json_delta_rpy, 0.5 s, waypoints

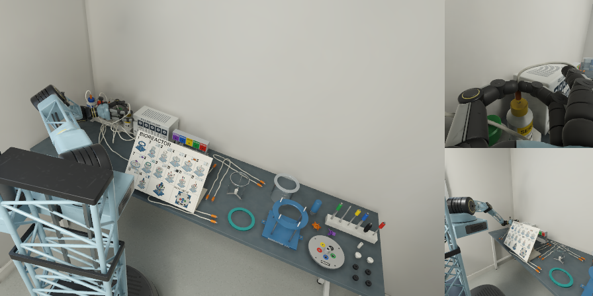R 899 219 983, 54 -83 13, -83 -55 -10, 0, tips 0 -14 159, 30 93 177, 0 7 162, -30 94 177. Base. Camera -588 -432 2015, 78 1 -62, 15 -97 17

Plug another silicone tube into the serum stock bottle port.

{"arm": {"position": {"x": 1.3, "y": -3.4, "z": -8.8}, "rotation": {"roll": 0.0, "pitch": 0.1, "yaw": 0.1}, "thumb": {"thumb_x": 0.0, "thumb_y": 11.0, "thumb_z": -6.5}, "index": {"index_x": 0.0, "index_y": 0.5, "index_z": 0.1}, "middle": {"middle_x": 0.0, "middle_y": -19.0, "middle_z": -12.5}, "ring": {"ring_x": 0.0, "ring_y": 0.3, "ring_z": -0.4}}, "base": {"forward": 0.1, "left": 0.0, "turn_left": 0.0}}
